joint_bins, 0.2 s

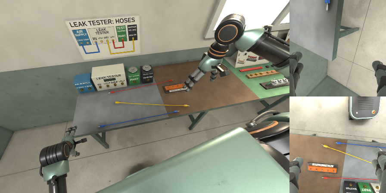R joints 13 86 124 94 -103 -55, 374 -407 372, 0 0 -100, 0 100 0, 126, tips 0 -75 146, 12 74 147, -12 74 147. L joints -16 3 123 -3 -76 -1, 440 268 97, 51 10 -85, -86 7 -51, 126, tips 0 75 145, 12 -74 147, -12 -74 147. Torso joints 800. Base. Camera 122 -29 754, 57 -22 -79, -36 -93 0

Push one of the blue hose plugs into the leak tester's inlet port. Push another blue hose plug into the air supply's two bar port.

128 128 128 128 128 128 255 128 128 128 128 128 128 128 128 128 132 126 129 138 121 132 255 128 128 128 128 128 128 128 128 128 128 128 128 128
